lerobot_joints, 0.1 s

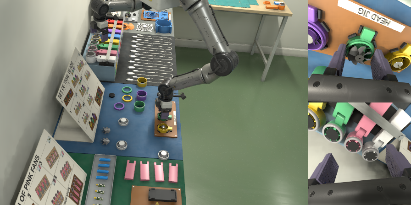R joints -40 6 0 140 0 -100 0, 150 -261 247, 0 -7 -100, -7 99 -7, 94. L joints -16 48 -59 102 10 -52 35, 96 286 38, 0 0 -100, 48 88 0, 51. Torso joints 640. Base. Camera 1015 1210 1182, -52 -57 -64, -78 62 9
{"right_j1.pos": -40.0, "right_j2.pos": 6.0, "right_j3.pos": -0.2, "right_j4.pos": 140.4, "right_j5.pos": 0.2, "right_j6.pos": -100.4, "right_j7.pos": 0.0, "right_grip.pos": 100, "left_j1.pos": -15.8, "left_j2.pos": 48.5, "left_j3.pos": -58.6, "left_j4.pos": 101.6, "left_j5.pos": 10.3, "left_j6.pos": -51.9, "left_j7.pos": 34.8, "left_grip.pos": 54, "t1.pos": 639.9, "forward.pos": 0.0, "left.pos": 0.0, "turn_left.pos": 0.0}

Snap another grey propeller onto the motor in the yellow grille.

{"right_j1.pos": -40.0, "right_j2.pos": 6.0, "right_j3.pos": -0.2, "right_j4.pos": 140.4, "right_j5.pos": 0.2, "right_j6.pos": -100.3, "right_j7.pos": 0.0, "right_grip.pos": 100, "left_j1.pos": -15.9, "left_j2.pos": 48.7, "left_j3.pos": -58.5, "left_j4.pos": 101.9, "left_j5.pos": 10.3, "left_j6.pos": -52.1, "left_j7.pos": 34.8, "left_grip.pos": 60, "t1.pos": 640.1, "forward.pos": 0.0, "left.pos": 0.0, "turn_left.pos": 0.0}
